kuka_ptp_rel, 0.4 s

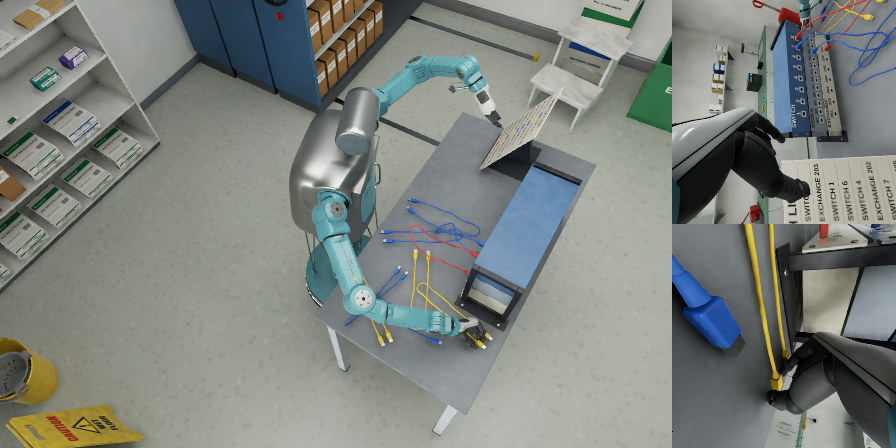R joints 59 53 -74 67 81 -11 -67, 651 -411 813, 62 -37 -69, 52 85 0, 15, tips 15 26 124, 15 67 125, 7 44 74. L joints 92 66 -51 107 84 -76 -33, 539 326 1181, 50 27 -82, -48 88 0, 46, tips 15 -5 124, 15 -88 126, 6 -44 74. Torso joints 294. Base. Camera 455 -1017 2526, -22 47 -85, 95 30 -9

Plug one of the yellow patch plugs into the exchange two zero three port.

R: PTP_REL {A1 0.01, A2 -0.01, A3 -0.01, A4 -0.03, A5 0.07, A6 0.00, A7 -0.06}
R: GRIP(8.2)
R: SET_thumb({thumb_x 0.0, thumb_y 3.9, thumb_z 1.0})
R: SET_index({index_x 0.1, index_y -4.8, index_z 0.0})
L: GRIP(45.6)
